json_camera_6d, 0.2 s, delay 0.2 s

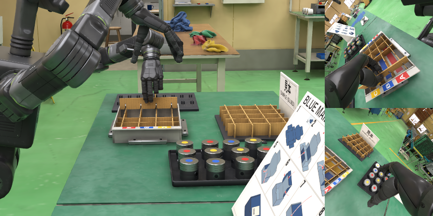R -17 -134 1332, 1 97 26, 98 -6 17, 96, tips 15 -12 123, 21 106 124, 4 106 125, -13 107 122, -28 104 102. L -49 -31 1741, 4 96 26, 3 -27 96, 0, tips 15 -39 123, 22 -52 124, 4 -52 122, -10 -40 65, -21 -39 60. Base. Camera 486, -2 -97 -26
{"right": {"position": [-0.017, -0.134, 1.332], "rotation": [-0.177, -0.249, 0.952, 0.984, -0.057, 0.168], "gripper": 0.096, "thumb": [0.015, -0.012, 0.123], "index": [0.021, 0.106, 0.124], "middle": [0.004, 0.106, 0.125], "ring": [-0.013, 0.107, 0.122], "little": [-0.028, 0.104, 0.102]}, "left": {"position": [-0.049, -0.031, 1.741], "rotation": [-0.999, 0.034, 0.039, 0.029, -0.266, 0.964], "gripper": 0.000, "thumb": [0.015, -0.039, 0.123], "index": [0.022, -0.052, 0.124], "middle": [0.004, -0.052, 0.122], "ring": [-0.010, -0.040, 0.065], "little": [-0.021, -0.039, 0.060]}, "base": [0.000, 0.000, 0.000]}

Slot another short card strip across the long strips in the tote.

{"right": {"position": [-0.017, -0.134, 1.332], "rotation": [-0.177, -0.249, 0.952, 0.984, -0.058, 0.168], "gripper": 0.096, "thumb": [0.015, -0.012, 0.123], "index": [0.021, 0.106, 0.124], "middle": [0.004, 0.106, 0.125], "ring": [-0.013, 0.107, 0.122], "little": [-0.028, 0.104, 0.102]}, "left": {"position": [-0.048, -0.016, 1.745], "rotation": [-0.999, 0.009, 0.033, 0.029, -0.265, 0.964], "gripper": 0.000, "thumb": [0.017, -0.055, 0.117], "index": [0.020, -0.043, 0.120], "middle": [0.005, -0.047, 0.120], "ring": [-0.010, -0.040, 0.066], "little": [-0.021, -0.039, 0.059]}, "base": [0.000, 0.000, 0.000]}
